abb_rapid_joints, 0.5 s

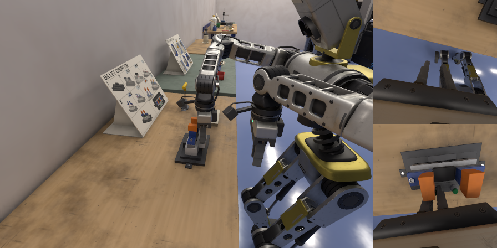R joints 102 12 -108 93 -79 74 81, 417 5 70, 1 0 -100, -4 -100 0, 10. L joints 120 68 -106 137 -74 90 59, 289 229 153, 0 0 -100, -17 -99 0, 26. Torso joints 381. Base. Camera 466 697 507, 1 -88 -48, -100 -2 0
T_ROB_R: MoveAbsJ [102.3,11.5,-107.7,93.3,-78.9,74.5,80.9], vmax, fine, tool0;
T_ROB_R: g_MoveTo 10.4;
T_ROB_L: MoveAbsJ [119.7,67.5,-105.5,137.5,-73.5,90.2,58.9], vmax, fine, tool0;
T_ROB_L: g_MoveTo 26.4;
Set_torso [380.5];
Set_base [0.0,0.0,0.0];

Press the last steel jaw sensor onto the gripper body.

T_ROB_R: MoveAbsJ [101.6,11.5,-108.2,93.0,-79.3,74.0,80.7], vmax, fine, tool0;
T_ROB_R: g_MoveTo 0.3;
T_ROB_L: MoveAbsJ [119.8,67.4,-105.5,137.2,-73.4,90.3,58.7], vmax, fine, tool0;
Set_torso [379.3];
Set_base [0.2,0.0,0.0];
